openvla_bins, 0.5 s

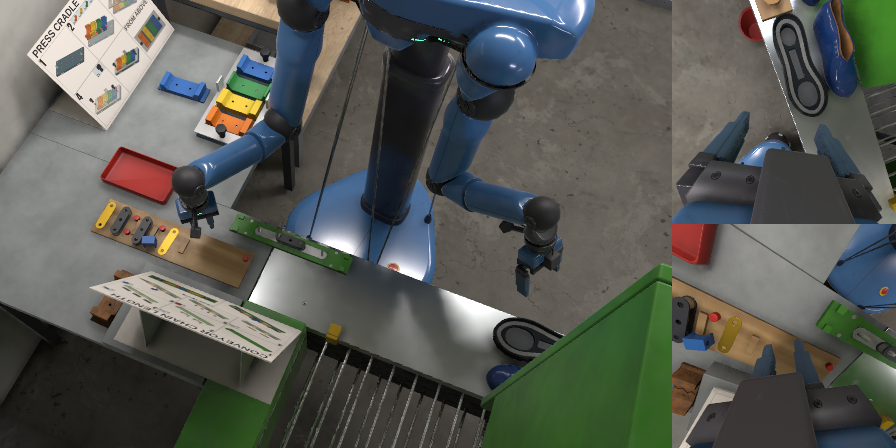R -347 0 1659, -3 44 90, 95 -25 16, 29. L 480 127 1507, 20 67 72, -79 54 -29, 94. Base. Camera 1589, 4 -43 -90

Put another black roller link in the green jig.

59 121 129 127 158 191 78 128 128 128 128 128 128 255 128 128 128
